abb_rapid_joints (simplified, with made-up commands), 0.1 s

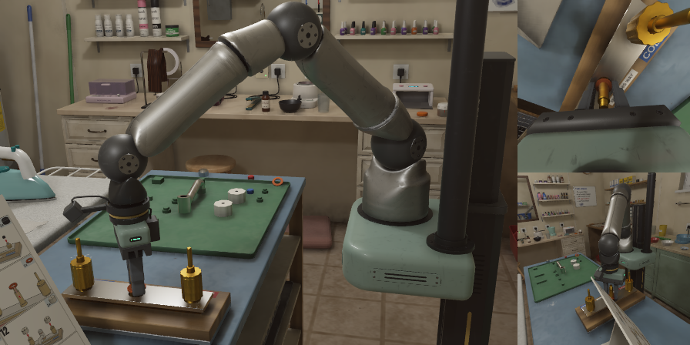R joints -50 43 -7 82 6 55 6, 465 427 67, 0 0 -100, 57 -82 0, 30. Torso joints 526. Base. Camera 48 1176 538, 24 -92 -32, -97 -24 -3
MoveAbsJ [-49.7,43.2,-7.1,82.5,5.9,54.5,6.3], v10, fine, tool0;
g_MoveTo 30.2;
Set_torso [525.8];
Set_base [0.0,0.0,0.0];

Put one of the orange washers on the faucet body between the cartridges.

g_MoveTo 41.2;
Set_base [0.0,0.1,0.0];
